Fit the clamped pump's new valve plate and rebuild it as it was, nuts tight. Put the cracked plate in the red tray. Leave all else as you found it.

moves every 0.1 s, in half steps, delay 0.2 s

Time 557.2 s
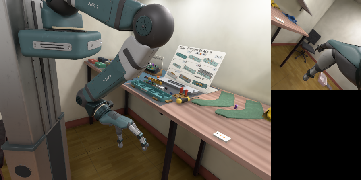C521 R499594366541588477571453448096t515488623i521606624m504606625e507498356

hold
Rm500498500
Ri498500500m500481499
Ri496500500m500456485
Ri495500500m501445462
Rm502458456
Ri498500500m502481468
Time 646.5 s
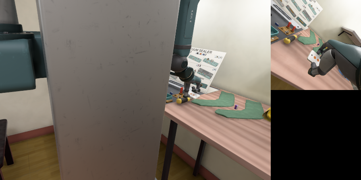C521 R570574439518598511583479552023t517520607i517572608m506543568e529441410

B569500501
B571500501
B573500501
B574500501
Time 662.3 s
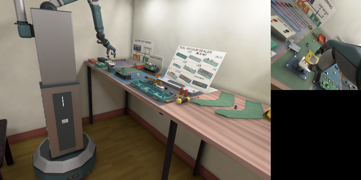C521 R444573653502600499583499555025t515519624i515572625m506545563e400436622

hold
hold
hold
R498500500
R496502498502502498500
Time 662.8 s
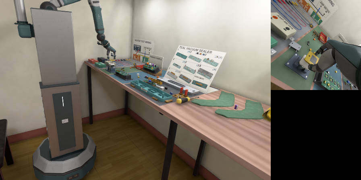C521 R444576653501600498583500555025t515519624i515572625m506545563e401438622

hold
R498504498
R500506500
R500506500
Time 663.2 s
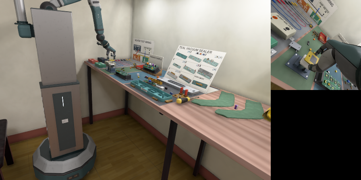C521 R443576653501600499584499555025t515519624i515572625m506545563e401438622

R500506500
R500508500
R500508500
R500510500
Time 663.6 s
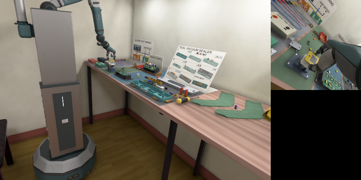C521 R443578652501600499584499555025t515519624i515572625m506545563e402440623

R500510500
R500510500
R500510500
R500510500
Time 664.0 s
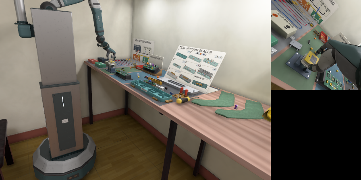C521 R443580652501600499584499555025t515519624i515572625m506545563e403441623

R500510500
R500510500
R498510500
R498508500
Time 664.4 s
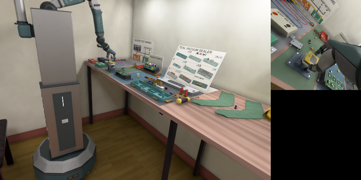C521 R443582652501600499584499555025t515519624i515572625m506545563e403443623

R500508500
R500510500
R500508500
hold
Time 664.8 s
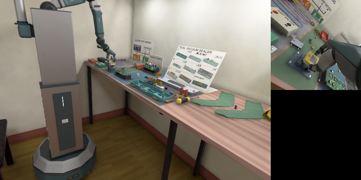C521 R443584653501600499584499555025t515519624i515573625m506545563e404445624

hold
R500500500
hold
Rt500505499i500494499
Rt501500500i500499500
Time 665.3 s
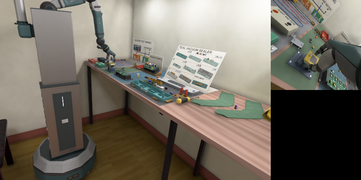C521 R443584653501600499584499555025t515519624i515573625m506545563e404446624

Rt500498500i500502500
Rt500496500i500504500
R500490500t500494500i501508500m500499503
R500474500i500507500m500500506
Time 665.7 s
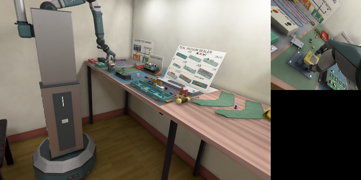C521 R443585653501600499584499555028t515517624i515574625m506545563e404446624

R500462500t500498500i500504500m500498507
R498454500m500500506
R500454502m500500505
R500456504500500500500
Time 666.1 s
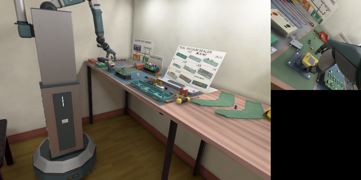C521 R443579652502600499584499555035t515512624i515581625m506543570e402440623

R503466518504498494500m500500502
R506478542509494488500m500500501
R506492568513490481500
R505498588519486475500
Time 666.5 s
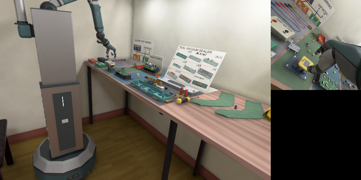C521 R444571655504600501583496555035t515512624i515581625m506543573e399435623

R503508592519486477500
R501520584513488485500
R500540564502490496500
R502564538489492509500
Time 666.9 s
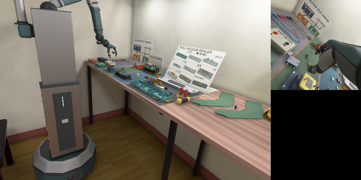C521 R445570671517598513577479561035t515512624i515581625m506544574e398440629

R501578518481494519500
R502582508477496523500
R502572504481496519500
R502556502487498513500
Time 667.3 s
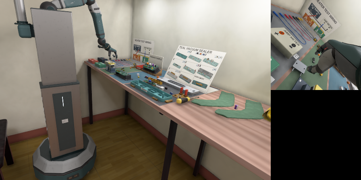C521 R446583680512599508574485566035t515512624i515581625m506544574e399451635

R500534500
R498516498498500502500
hold
hold
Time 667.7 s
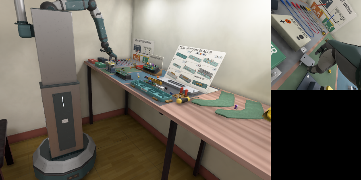C521 R446595680502600498573500568035t515512624i515581625m506544574e401460637

hold
hold
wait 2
R498514504t500505500i500495500
R494528508502500500500
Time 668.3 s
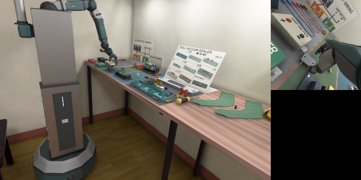C521 R445595680502600498573500568035t515512624i515581625m506544574e401461637

R494532506t500505500i500495500
R498526502t500504500i500495500
R500516500t500504500i500495500
Ri500495500
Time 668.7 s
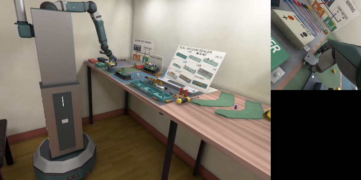C521 R445601681502600499573500568027t515518624i515575625m506544574e401466638

Rt500504500i500495500
Ri500495500
Rt500499500i500499500
Rt500503500i501496499
R500496500t500508499i501492498m500500497
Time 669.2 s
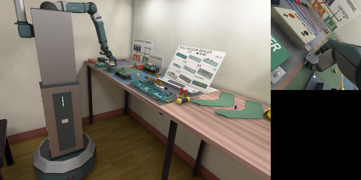C521 R445602681502600499573500568022t515520624i515570626m506544574e401467638

R500492500t501511498i501490498
R500482500m500500497
R500472500t501511498i501490498m500500497
R498464498504500496500m500500497
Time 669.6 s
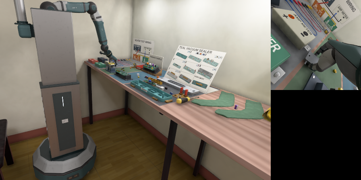C521 R445601681502600499573500568020t515521624i515569625m506544571e401466638

R498454498508502492500m500500497
R496438498515502487500m500500497
R498420496519502481500
R496410494521502479500m500500497
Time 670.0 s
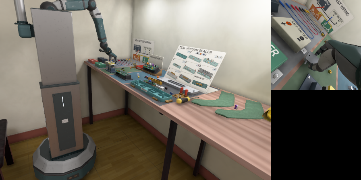C521 R445592681506600503574494567020t515522624i515569625m507544568e400460637

R497410488519504479500
R500428472511506489500
R503454450500508500500m500501498
R504480428489512513500
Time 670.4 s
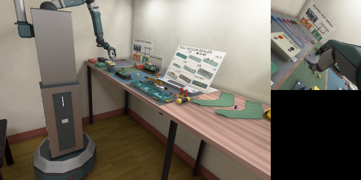C521 R445574679520597516573474564020t515522624i515569625m507544565e398447634

R503496412483514521500
R499504416481512523500
R498504428483510519500
R499506448487508515500
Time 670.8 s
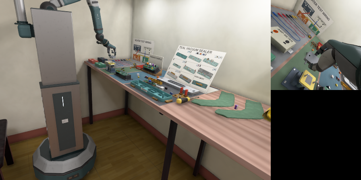C521 R445570662510599506581489558021t515522624i515569625m507545563e398437625

R500508464491504510500
R501514480496502506500
R501518488498502504500
R500514494
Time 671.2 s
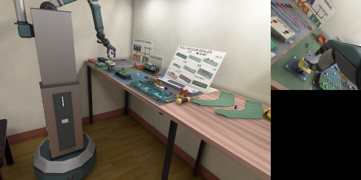C521 R444572654502600499583499556021t515522624i515569625m507545563e399435622

hold
hold
hold
hold
R498502500
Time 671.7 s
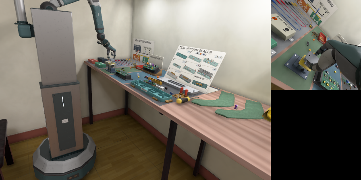C521 R444574653501600498584500555021t515522624i515569625m507545563e401437622

R496504498
R496504498
R500504500
R500506500
R500506500
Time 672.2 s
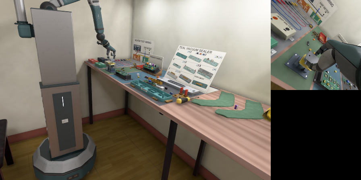C521 R443575652501600498584500555021t515522624i515569625m507545563e401437622

R500508500
R500508500
R500510500
R500508500
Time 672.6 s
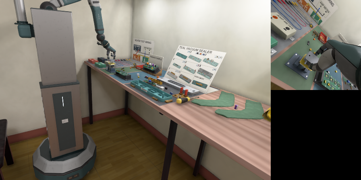C521 R444576653501600498584500555021t515522624i515569625m507545563e401438622

R500508500500500498500
R500508500
R500510500
R500510500
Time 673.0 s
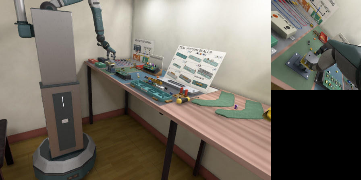C521 R444578653502600499583499555021t515522624i515569625m507545563e402440623

R500510500
R500510500500500500500
R498508500
R498506500
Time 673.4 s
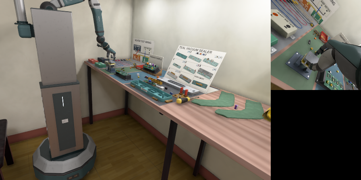C521 R444581653502600499583499555021t515522624i515569625m507545563e403442623

hold
R500502500
hold
hold
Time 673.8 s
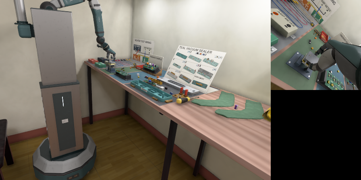C521 R443581653502600499583499555021t515522624i515569625m507545563e403443624

Rt500505499i500495499
Rt500499500i500499500
Rt500498500i500502500
R500496500t500496500i500504500
R500482500t500495500i500508500m500499503
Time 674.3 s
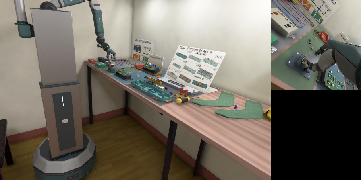C521 R443582653502600499583499555022t515520624i515570625m507545563e403443624

R500468500m500500506
R500458500t500499500i500504500m500500506
R502456500m500500506
R512464507502500496500m500499505
